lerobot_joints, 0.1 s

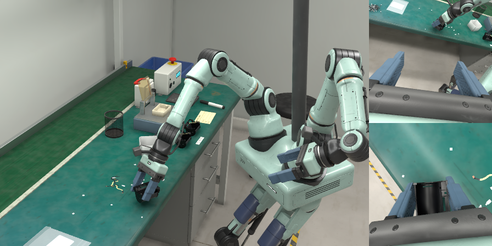R joints -33 44 -21 96 141 -10 35, 501 -8 806, 51 15 -85, 28 -96 0, 57. L joints 55 -10 -5 109 48 88 60, 228 366 1060, 54 -64 -54, -73 -68 9, 94. Torso joints 279. Camera 985 1323 1774, -39 -81 -44, -91 41 4
{"right_j1.pos": -33.1, "right_j2.pos": 44.0, "right_j3.pos": -20.8, "right_j4.pos": 96.1, "right_j5.pos": 140.5, "right_j6.pos": -9.8, "right_j7.pos": 35.4, "right_grip.pos": 60, "left_j1.pos": 55.2, "left_j2.pos": -9.6, "left_j3.pos": -4.5, "left_j4.pos": 108.9, "left_j5.pos": 48.3, "left_j6.pos": 88.1, "left_j7.pos": 59.6, "left_grip.pos": 100, "t1.pos": 278.5}

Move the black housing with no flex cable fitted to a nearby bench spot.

{"right_j1.pos": -48.9, "right_j2.pos": 46.8, "right_j3.pos": -39.4, "right_j4.pos": 101.5, "right_j5.pos": 142.3, "right_j6.pos": -10.1, "right_j7.pos": 59.3, "right_grip.pos": 54, "left_j1.pos": 55.2, "left_j2.pos": -9.6, "left_j3.pos": -4.5, "left_j4.pos": 108.9, "left_j5.pos": 48.3, "left_j6.pos": 88.1, "left_j7.pos": 59.7, "left_grip.pos": 100, "t1.pos": 278.3}
